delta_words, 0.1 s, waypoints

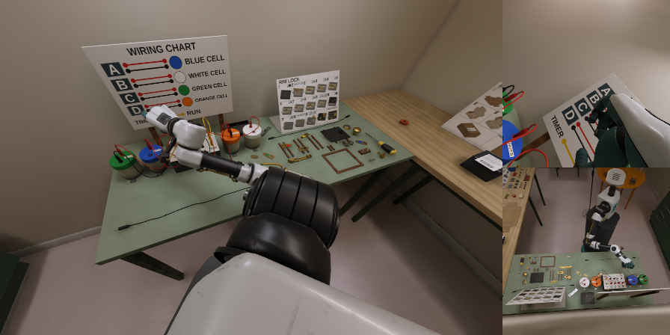R -340 385 522, -43 66 62, -72 -66 21, 26, tips 16 18 107, 17 75 107, 6 43 74, -10 41 66, -22 39 59. Base. Head -68 50. Camera 658, 1 77 64, 100 -1 0

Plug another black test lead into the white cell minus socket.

R right 1 away 1 tipaway 1 open 1t500499500i500501500m500500500r500500500l500500499 B487486480 E501500
